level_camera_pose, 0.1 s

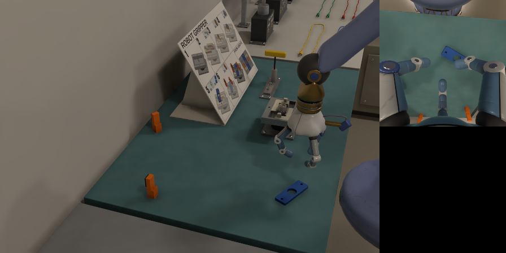R 263 733 985, -1 100 0, -74 -1 -68, 49, tips 0 -35 137, 27 16 133, -27 16 133. Camera 817, -2 54 84, 100 4 0
R566683496499600500426499432049t500500500i500500500m500500500

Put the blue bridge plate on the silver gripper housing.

R566691493500600500427500432041t500502500i497499498m503498499
